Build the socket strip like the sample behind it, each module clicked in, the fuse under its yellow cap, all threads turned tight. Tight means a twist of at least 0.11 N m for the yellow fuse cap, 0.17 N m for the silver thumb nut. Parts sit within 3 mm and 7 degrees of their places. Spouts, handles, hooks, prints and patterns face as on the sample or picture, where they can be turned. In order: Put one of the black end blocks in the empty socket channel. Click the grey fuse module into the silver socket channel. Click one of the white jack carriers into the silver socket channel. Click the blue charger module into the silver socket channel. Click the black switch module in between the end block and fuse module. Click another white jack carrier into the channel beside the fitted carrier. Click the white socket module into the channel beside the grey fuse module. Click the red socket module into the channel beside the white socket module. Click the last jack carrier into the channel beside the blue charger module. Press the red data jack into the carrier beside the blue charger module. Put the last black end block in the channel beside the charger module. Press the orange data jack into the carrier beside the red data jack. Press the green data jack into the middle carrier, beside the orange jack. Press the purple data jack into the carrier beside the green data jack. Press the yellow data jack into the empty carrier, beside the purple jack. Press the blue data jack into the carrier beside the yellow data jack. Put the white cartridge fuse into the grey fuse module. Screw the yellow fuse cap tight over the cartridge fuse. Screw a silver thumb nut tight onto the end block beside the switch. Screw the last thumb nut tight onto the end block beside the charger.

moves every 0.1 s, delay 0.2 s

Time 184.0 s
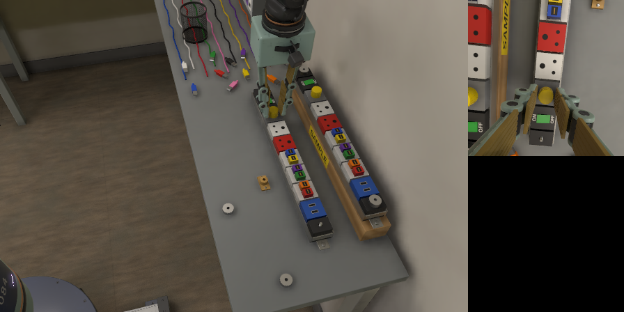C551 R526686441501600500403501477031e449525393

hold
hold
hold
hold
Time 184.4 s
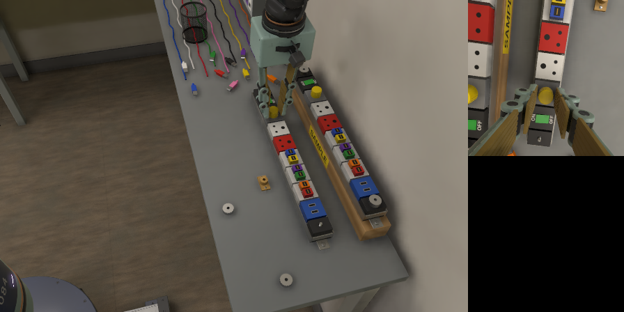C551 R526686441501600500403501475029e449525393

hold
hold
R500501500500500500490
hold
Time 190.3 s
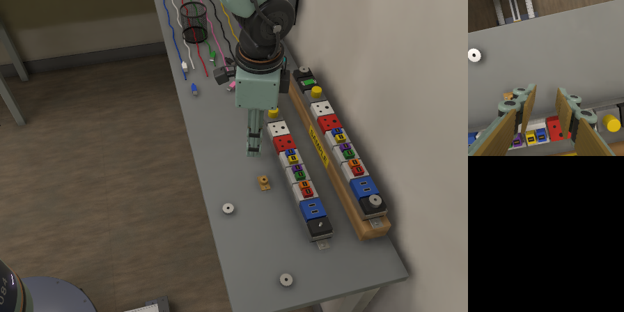C551 R512685408501600501502499600035e441511375

R486507467499462500500
R485507467498462500500
R486508467498462500500
R486508467498462501500
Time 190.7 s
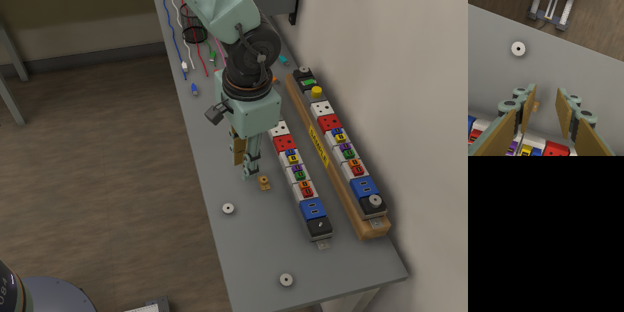C551 R507687394501600502450499587035e440508368

R486507467498462501500
R487507468499463500500
R489505475499472500500
R494503484499483500500
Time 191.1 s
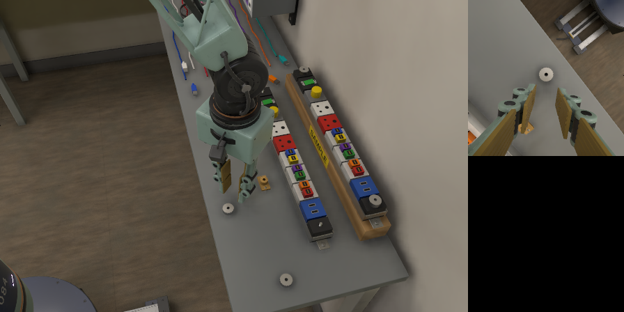C551 R501691381501600501412500548035e440507362

R497502494498492501500
hold
hold
hold
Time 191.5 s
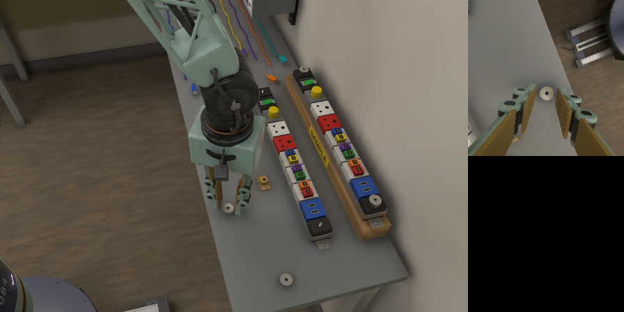C551 R498692375501600501404501526035e440506357

R499501500
R499503500
R499507500
R500509500
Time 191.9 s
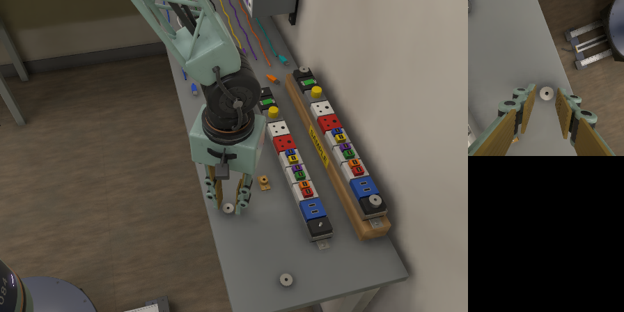C551 R498692375500600500404500526036e440506358

R500508500
R500505500
hold
hold
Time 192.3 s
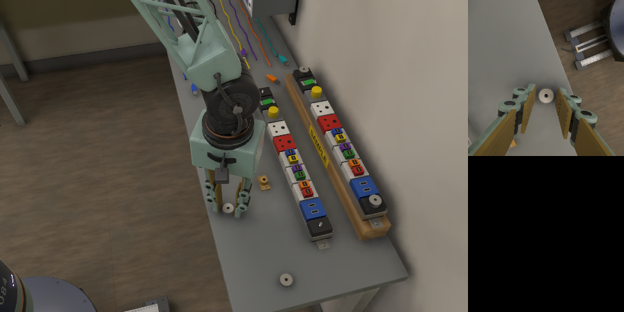C551 R498695375500600500404500527035e443508359

hold
R500500500500500500478
hold
hold
hold
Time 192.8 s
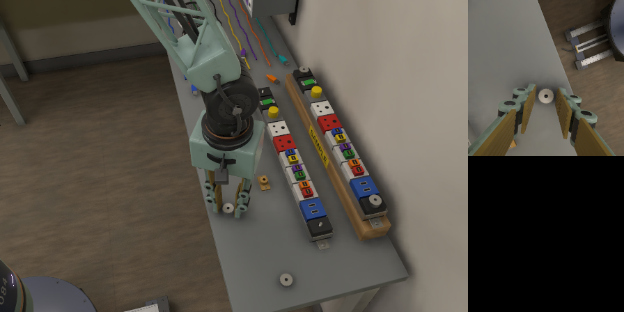C551 R498696375500600500404500527035e443508359

hold
hold
hold
hold
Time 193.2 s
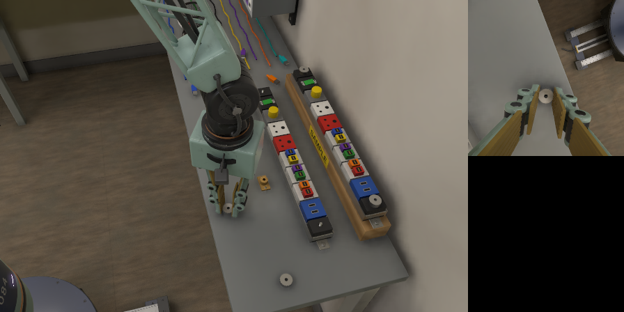C551 R498696375500600500404500527023e443508359

R502497505500497500500
R503493512500491500500
R507486526500481500500
R510479539500472500500
R512475548500466500500
R513475551500463500500
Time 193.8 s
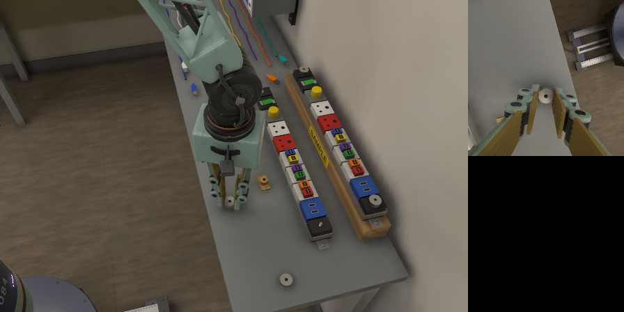C551 R499693380501600500401501513023e441507361

R514483552501462500500
R514490552502462500500
R514497552502462500500
R514499552502462500500
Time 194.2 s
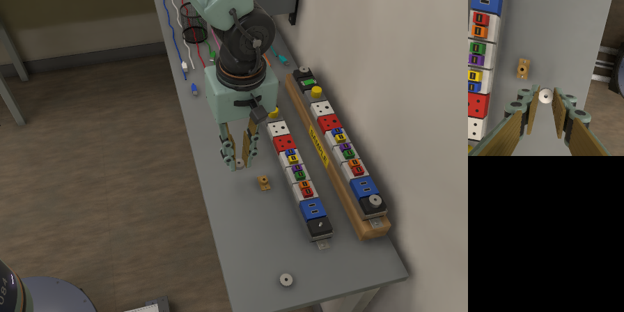C551 R505683400500600498407500463023e437507371

R514501552502463500500
R514501552502463500500
R514501552502462499500
R514501552502462499500
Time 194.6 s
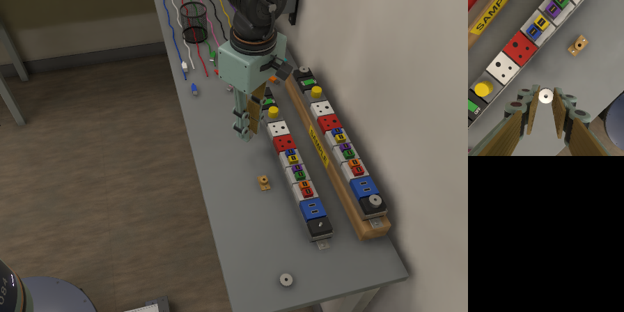C551 R509682419500600498435499424023e439512383

R514501551502462499500
R514501551502463500500
R513502550502464500500
R512503546502467499500
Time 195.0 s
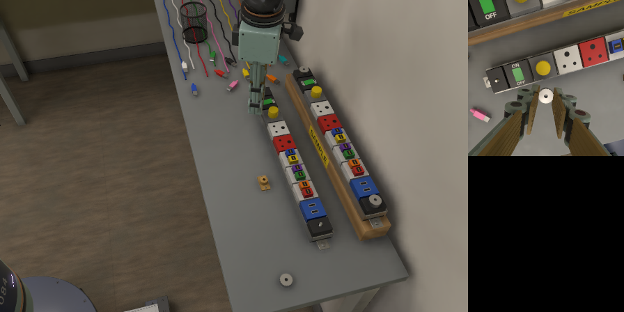C551 R516682443500600499490499400023e442520394

R509505533502476499500
R505507518502486499500
R503505507
hold
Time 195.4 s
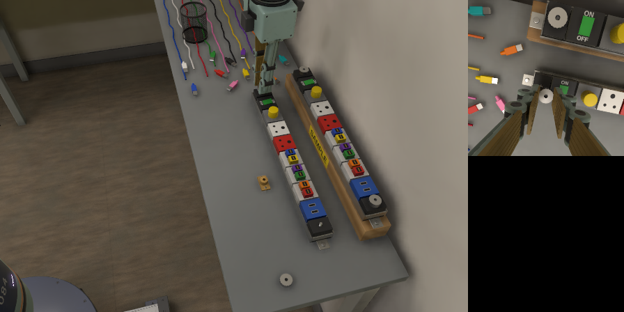C551 R520683461500600499535499407023e445528405

hold
R500500499500500500500
hold
hold
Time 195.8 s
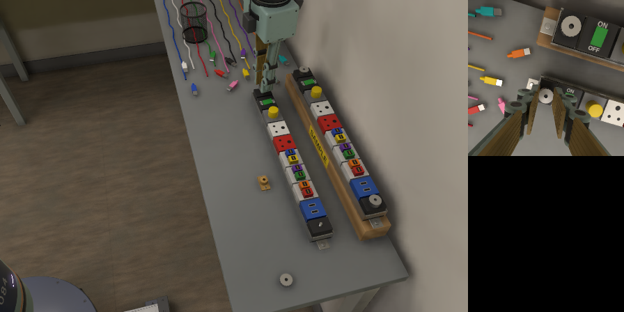C551 R521684463500600501540500408023e445529405

R499501499
R499503499
R500505499
R500506500
R500506500
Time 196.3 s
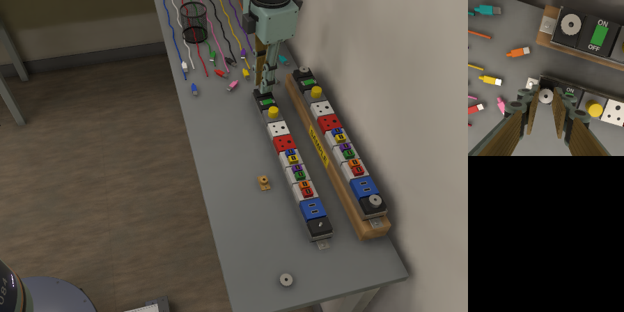C551 R521685463500600500540500408023e445529405

R500505499
hold
hold
R500502499499508500500
R500502499499517500500
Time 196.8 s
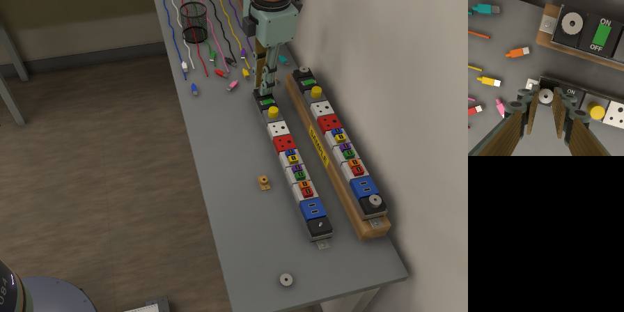C551 R521687463500600501540500408023e446530405

R500502499500528500500
R500502499500536500500
R500502499500540500500
R500502500500542500500
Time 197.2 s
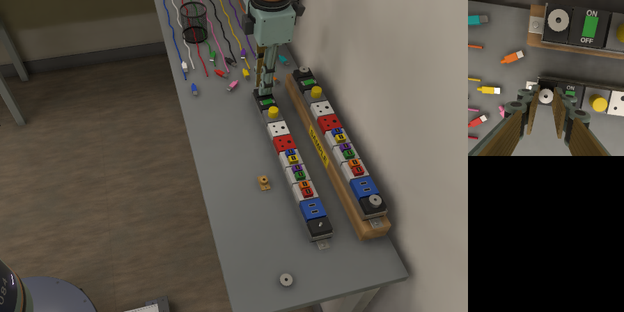C551 R521687463500600500519500402023e446530405

R500502500500542500500
R500502499500542500500
R500502499500541500500
R500502499500541500500
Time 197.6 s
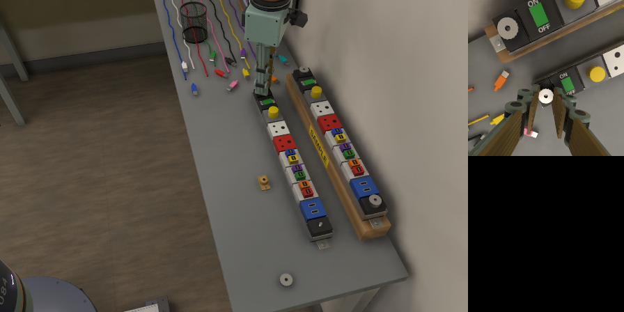C551 R521687463501600500461500408023e446530406

R500502500500541500500
R500502500500542500500
R500502500501542500500
R500502499501542500500
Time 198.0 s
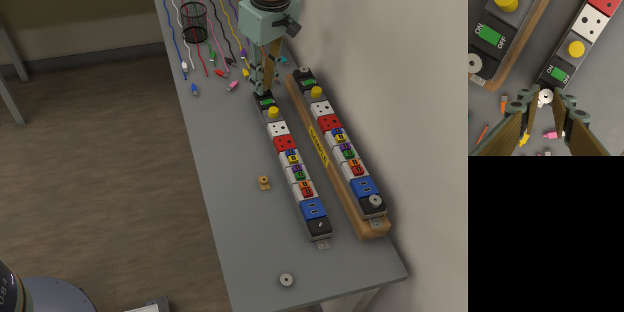C551 R521687463501600500417500444023e446530406

R500502499500541500500
R500502500500541500500
R500502500500542500500
R500502500500542500500
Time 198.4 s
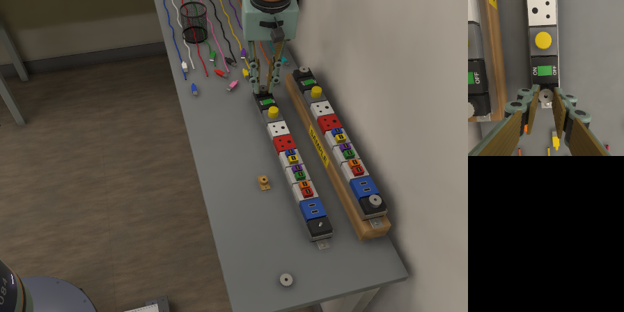C551 R521687463501600500400501500023e446530406

R500502500500542500500
R500502500500541500500
R500502500500541500500
R500502499501542500500
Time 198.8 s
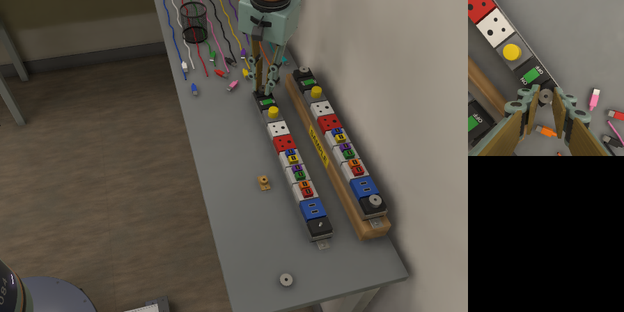C551 R521687463500600500418500557023e446530406

R500502499501542500500
R500502499500541500500
R500502500500541500500
R500502500501542500500
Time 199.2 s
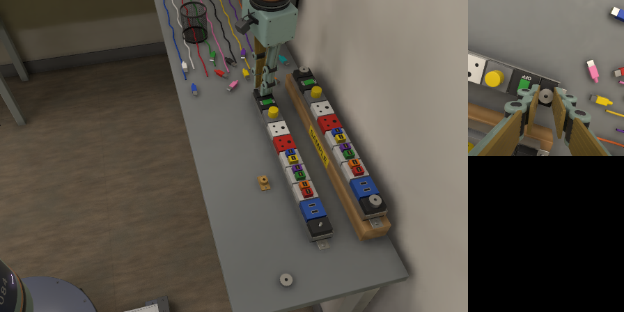C551 R520687463501600500463500593023e446530406

R500502499501542500500
R500502499501541500500
R500502499501541500500
R500502499501542500500
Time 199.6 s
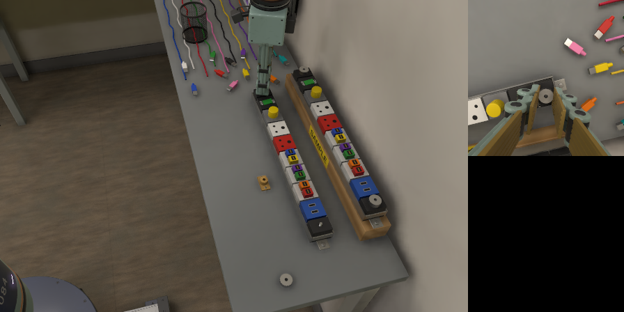C551 R520687463500600500521500598023e446530406

R500502499501542500500
R500502499501542500500
R500502499500542499500
R500502499500542499500
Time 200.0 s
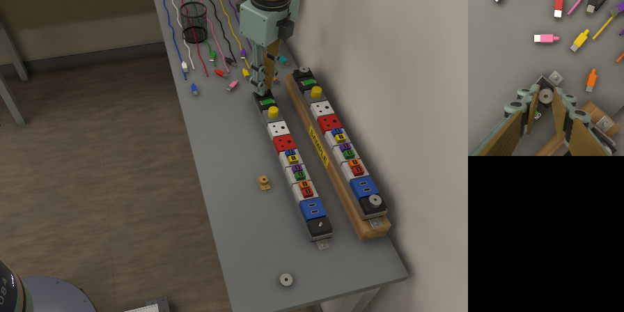C551 R521687463500600500572500569023e446531406

R500502499500541499500
R500502499500541499500
R500502499500542499500
R500502499500541499500
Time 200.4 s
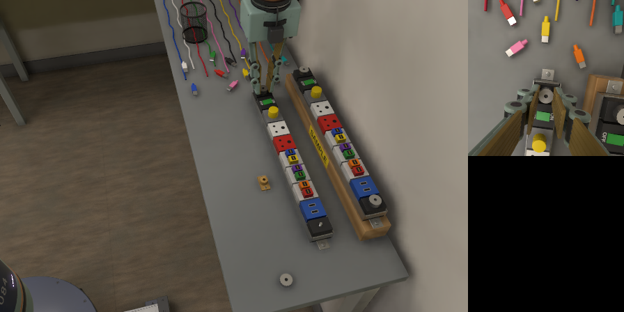C551 R521687463500600500598500517023e446531406

R500502499500533499500
R500502499500522499510
R500502499500505500506
R500502499500489500500
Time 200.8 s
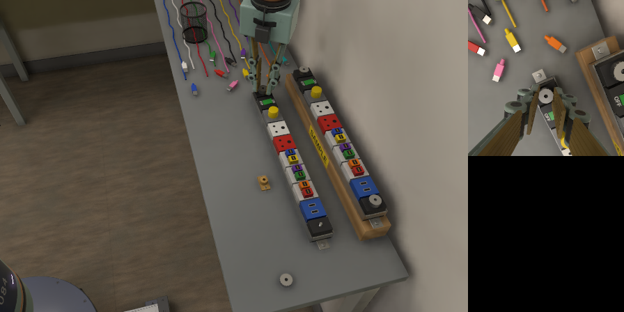C551 R521687463500600500593500463023e446531406

R500502499500473499500
R500500500500463499500
R500499500500459500500
R500500500499459500500
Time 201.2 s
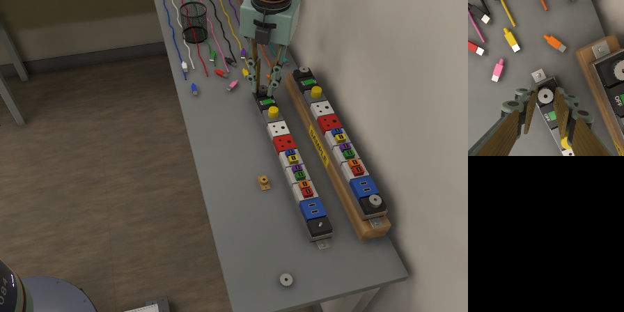C551 R521688463500600500596500474029e446531406

R500500500499459500500
R499499500500459500500
R500500500500459500500
R500500500500459500500
